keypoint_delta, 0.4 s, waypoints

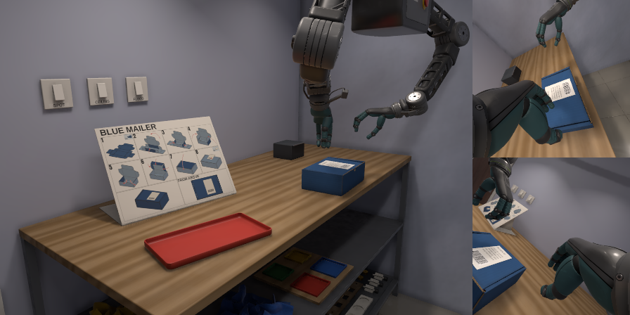R 507 239 1435, -48 86 15, -82 -50 27, 40, tips 15 19 125, 21 74 125, 4 74 125, -12 75 122. L 302 241 1214, -4 98 -17, -34 -17 -92, 46, tips 15 -16 124, 21 -77 125, 4 -78 126, -12 -78 121. Base. Camera 1194, -1 23 97, 100 2 0

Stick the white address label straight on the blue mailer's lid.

R491502532510503496500502497t500500500i500500500m500500500r500500500 L440472457516507516490498514t500500500i500499500r500500500 B500500500
